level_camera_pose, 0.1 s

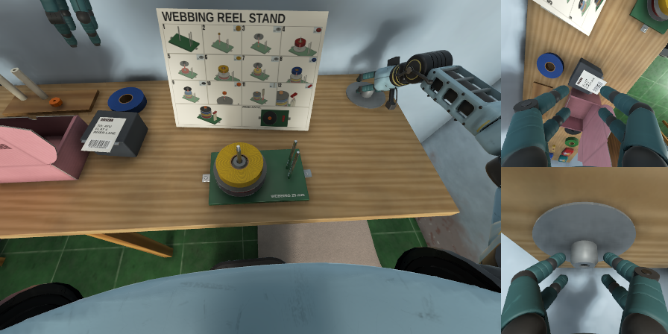R 411 468 594, -5 74 67, -100 0 -8, 52, tips 19 -34 131, 19 34 131, -19 34 131, -19 -33 131. L -318 203 413, -15 99 -7, 42 0 -91, 43, tips 19 29 131, 19 -29 131, -19 -29 131, -19 29 131. Base. Camera 1304, 0 87 49, 100 0 0
R603617398495574567400500492052t500500500i500500500m500500500r500500500 L421551353485599493542500409043t500500500i500500500m500500500r500500500 B500500500

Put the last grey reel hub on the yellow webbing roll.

R603617399495574567400501492050t500503500i500497500m500497500r500503500 L421551353485599493542500409042t500501499
